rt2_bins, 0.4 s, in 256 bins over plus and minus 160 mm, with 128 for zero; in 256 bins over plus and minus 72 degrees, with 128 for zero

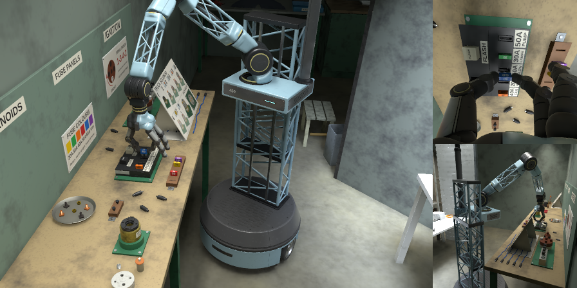R 669 -184 91, -1 1 -100, -48 88 1, 22, tips 0 -23 175, 30 96 176, 0 23 177, -30 97 176. Camera 1707 895 1003, -71 -48 -52, -57 82 2

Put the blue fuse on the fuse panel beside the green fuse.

0 128 127 125 128 128 128 242 128 128 128 128 128 128 128 128 128 128 128 128
